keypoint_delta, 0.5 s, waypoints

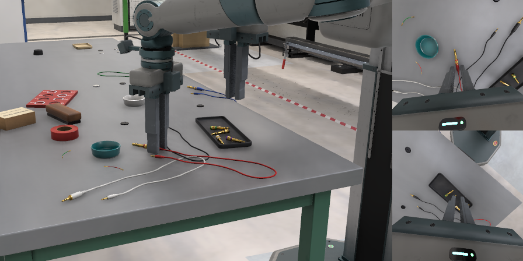R 90 290 1140, 1 100 0, 78 0 -62, 14. L -77 374 1026, -1 100 0, 47 0 88, 19. Base. Camera 387, 0 32 95, 100 -1 0

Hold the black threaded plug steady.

R497502498499500501497500499 L520450470500500500500500500 B500500500
